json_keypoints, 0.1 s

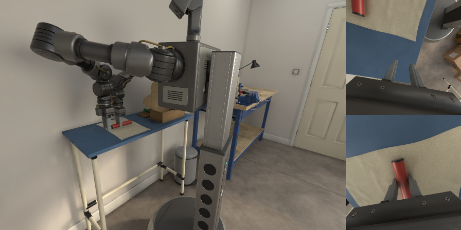R 526 42 20, 0 0 -100, 97 -26 0, 27. L 423 223 85, 0 0 -100, -97 26 0, 32. Base. Camera -257 770 431, 44 -84 -31, -88 -47 3
{"right": {"points": [526.5, 41.9, 139.9, 503.4, 48.4, 20.0, 549.0, 36.2, 19.8]}, "left": {"points": [423.0, 222.6, 205.1, 397.5, 229.3, 85.2, 447.7, 215.8, 85.1]}, "base": [0.0, 0.0, 0.000]}

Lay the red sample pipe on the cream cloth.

{"right": {"points": [525.7, 41.4, 137.7, 508.0, 46.4, 17.8, 543.0, 37.1, 17.7]}, "left": {"points": [422.8, 222.3, 205.0, 397.3, 229.0, 85.1, 447.5, 215.5, 84.9]}}
